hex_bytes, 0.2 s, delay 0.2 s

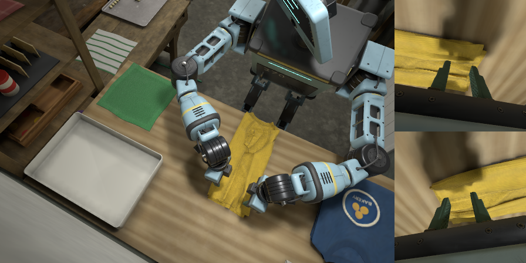R 123 917 287, 17 98 -11, 46 2 89, 39. L 226 920 215, -20 98 9, -47 -2 -88, 37. Base. Camera 991, 4 89 46, 100 -4 0

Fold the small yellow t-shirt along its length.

7EA71B84B7E97FF7FFA6381D8AE8458308087F8A31800800800
